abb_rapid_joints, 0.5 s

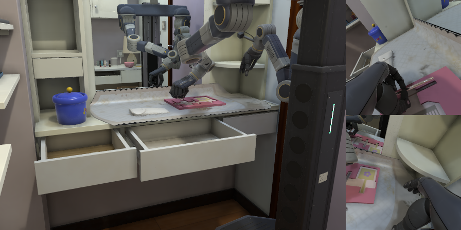R joints -57 15 49 132 -25 -101 28, 411 -180 943, 13 18 -98, 85 -53 1, 96, tips 15 -12 123, 21 106 124, 4 106 125, -13 107 122, -28 104 102. L joints -8 65 -86 39 31 -98 138, 600 97 798, 20 12 -97, -12 -98 -14, 0, tips 18 -36 107, 20 -52 108, 7 -44 67, -10 -41 60, -22 -40 55. Torso joints 572. Base. Camera -703 921 1143, 82 -50 -27, -52 -85 0
T_ROB_R: MoveAbsJ [-57.2,14.5,49.3,131.9,-24.6,-100.9,27.5], vmax, fine, tool0;
T_ROB_R: g_MoveTo 96.0;
T_ROB_R: Set_thumb [15.0,-12.0,123.1];
T_ROB_R: Set_index [21.1,105.6,124.2];
T_ROB_R: Set_middle [4.0,106.3,125.3];
T_ROB_R: Set_ring [-12.5,106.7,121.6];
T_ROB_R: Set_little [-28.1,104.4,102.2];
T_ROB_L: MoveAbsJ [-7.7,64.6,-85.5,38.9,30.8,-98.1,137.9], vmax, fine, tool0;
T_ROB_L: g_MoveTo 0.0;
T_ROB_L: Set_thumb [18.4,-36.1,106.5];
T_ROB_L: Set_index [19.6,-52.1,108.4];
T_ROB_L: Set_middle [6.7,-44.2,67.4];
T_ROB_L: Set_ring [-9.6,-41.3,60.5];
T_ROB_L: Set_little [-21.6,-40.1,54.8];
Set_torso [572.2];
Set_base [0.0,0.0,0.0];

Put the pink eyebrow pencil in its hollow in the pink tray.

T_ROB_L: MoveAbsJ [-9.1,64.0,-85.2,37.4,30.7,-97.5,138.4], vmax, fine, tool0;
T_ROB_L: g_MoveTo 0.1;
T_ROB_L: Set_thumb [18.8,-38.8,105.3];
T_ROB_L: Set_index [19.6,-49.5,106.1];
T_ROB_L: Set_middle [6.7,-44.2,67.5];
T_ROB_L: Set_ring [-9.8,-40.9,60.2];
T_ROB_L: Set_little [-21.6,-40.0,54.2];
Set_base [0.1,0.2,0.0];
